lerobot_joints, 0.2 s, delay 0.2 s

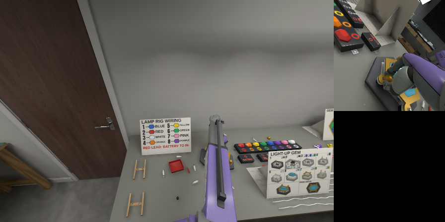R joints 32 85 212 -27 -111 132, 528 -407 944, 0 -1 -100, -98 -22 0, 15, tips 14 31 121, 23 58 122, 6 64 122, -8 29 64, -17 31 56. Torso joints 706. Base. Camera 42 151 1703, 80 -17 -57, -21 -98 0
{"j1.pos": 32.2, "j2.pos": 84.9, "j3.pos": 211.6, "j4.pos": -27.3, "j5.pos": -110.7, "j6.pos": 131.7, "grip.pos": 17, "thumb_x.pos": 14.4, "thumb_y.pos": 30.9, "thumb_z.pos": 121.3, "index_x.pos": 23.4, "index_y.pos": 58.3, "index_z.pos": 122.0, "middle_x.pos": 6.2, "middle_y.pos": 64.3, "middle_z.pos": 121.6, "ring_x.pos": -8.1, "ring_y.pos": 28.7, "ring_z.pos": 64.1, "little_x.pos": -16.9, "little_y.pos": 30.8, "little_z.pos": 56.1, "t1.pos": 705.9, "forward.pos": 0.0, "left.pos": 0.0, "turn_left.pos": 0.0}

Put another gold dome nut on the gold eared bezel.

{"j1.pos": 32.2, "j2.pos": 84.5, "j3.pos": 210.8, "j4.pos": -28.4, "j5.pos": -108.9, "j6.pos": 127.9, "grip.pos": 0, "thumb_x.pos": 14.5, "thumb_y.pos": 33.9, "thumb_z.pos": 120.3, "index_x.pos": 23.4, "index_y.pos": 57.3, "index_z.pos": 122.0, "middle_x.pos": 6.2, "middle_y.pos": 62.3, "middle_z.pos": 120.6, "ring_x.pos": -8.6, "ring_y.pos": 29.2, "ring_z.pos": 62.4, "little_x.pos": -16.2, "little_y.pos": 30.7, "little_z.pos": 57.0, "t1.pos": 705.8, "forward.pos": 0.1, "left.pos": -0.1, "turn_left.pos": 0.0}
